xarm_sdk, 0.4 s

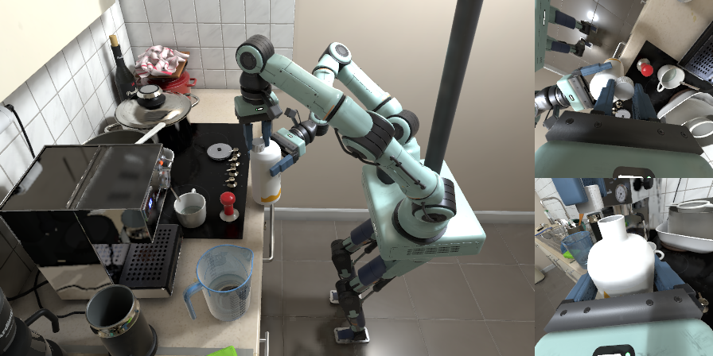R 408 88 159, 74 65 -18, 66 -75 0, 86. L 420 134 264, 0 0 -100, 95 31 0, 33. Camera 382 857 788, 1 -74 -67, -100 -2 0
right.set_servo_cartesian([408.2, 87.5, 158.6, -179.8, -79.5, 41.0])
right.set_gripper_position(782)
left.set_servo_cartesian([419.8, 134.0, 263.8, -179.8, -0.2, 108.4])
left.set_gripper_position(301)

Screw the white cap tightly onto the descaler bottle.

right.set_servo_cartesian([407.8, 87.4, 160.1, -179.8, -79.6, 41.0])
right.set_gripper_position(715)
left.set_servo_cartesian([406.1, 96.0, 280.2, -180.1, 0.1, 122.3])
left.set_gripper_position(229)
